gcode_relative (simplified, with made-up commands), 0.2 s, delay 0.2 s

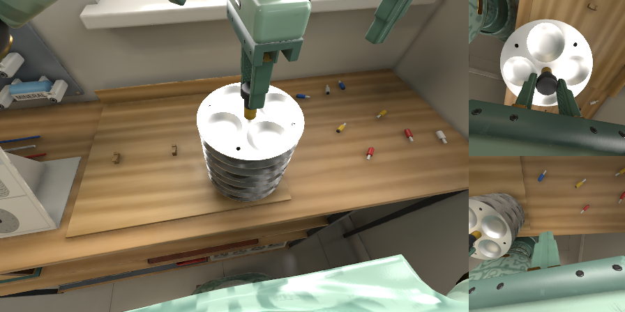R 433 -260 312, 0 1 -100, 18 -98 -1, 0. L 401 -76 261, 1 1 -100, 100 8 1, 32. Base. Camera 179 -12 439, 54 -9 -84, -17 -99 0

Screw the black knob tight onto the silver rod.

T1 G91 G1 X0.0 Y0.0 Z0.0 A0.0 B0.0 C0.0 S0.2
T2 G91 G1 X0.0 Y0.0 Z0.0 A0.0 B0.0 C-0.2 S21.3
